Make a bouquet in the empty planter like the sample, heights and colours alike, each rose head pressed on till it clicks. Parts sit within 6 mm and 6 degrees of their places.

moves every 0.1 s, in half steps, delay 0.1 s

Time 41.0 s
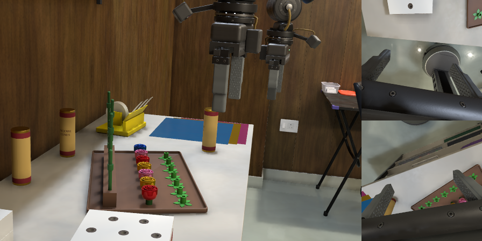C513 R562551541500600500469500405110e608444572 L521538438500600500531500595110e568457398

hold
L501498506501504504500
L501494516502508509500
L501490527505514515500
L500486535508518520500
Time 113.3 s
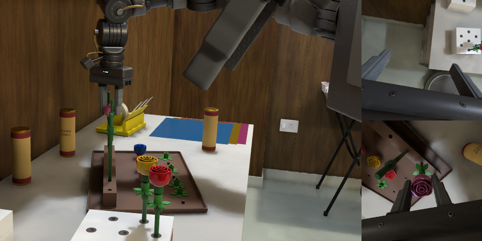C513 R455575562500600500411500545035e513488566 L506513347452587513527500596110e592448304

R500510500
R500510500
R500510500
R500512500
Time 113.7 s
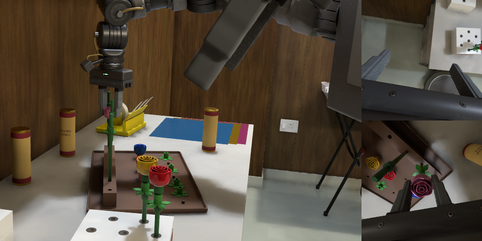C513 R455576562500600500411500545035e513489566 L507513347452587513527500596110e592448304

R500514502
R500514502
R500512502
hold
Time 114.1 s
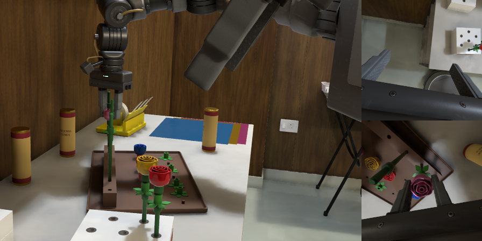C513 R455577562500600500411500545035e513489565 L507513347452587513527500596110e592448304

hold
hold
R500486502
R502460502
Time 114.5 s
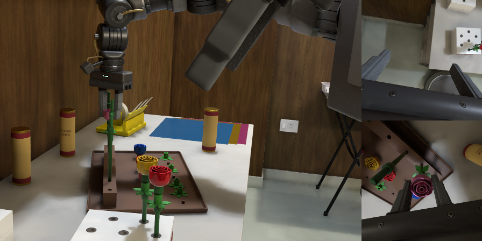C513 R455576562500600500411500545035e513489566 L507513347452587513527500596110e592448304

R502438500
R509434498
R532442490502504500500
R558456484502508500500e543468543
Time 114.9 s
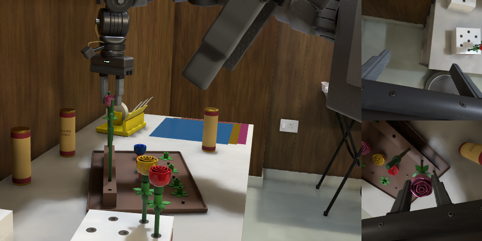C513 R457564561500600500411500545035e516482568 L506513347452587513527500596110e592448304

R569466470500510500500e550468546
R564470451498510500500e537470529
R549476422498512498500e514468503
R533482398498512498500e492470480
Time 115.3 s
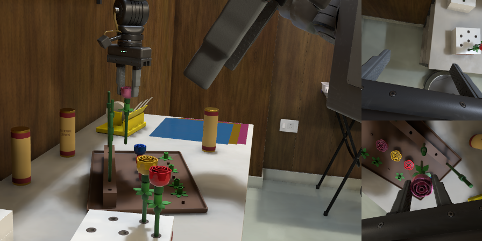C513 R469558552499600500415499552035e524476574 L507512347452587513527500596110e592448304

R524492384500512498500
R520498382500512500500
R522500384498514500500
R519496386498514500500
